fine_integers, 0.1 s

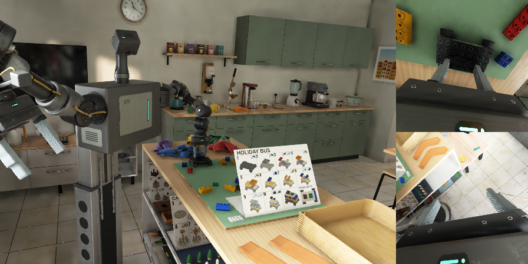R 456 -672 490, 49 27 -83, 40 -91 -6, 110. L 149 596 68, 0 0 -100, -65 -76 0, 57. Base. Camera 975 -1013 702, -45 85 -26, 88 48 5
45611,-67172,49005,-27935,-5658,-8236,11000,14871,59611,6809,-29435,10847,4,5650,0,0,0

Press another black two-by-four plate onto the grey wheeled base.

45608,-67200,48981,-27934,-5656,-8238,11000,14958,59531,6683,-29432,10838,-8,4660,-7,0,2
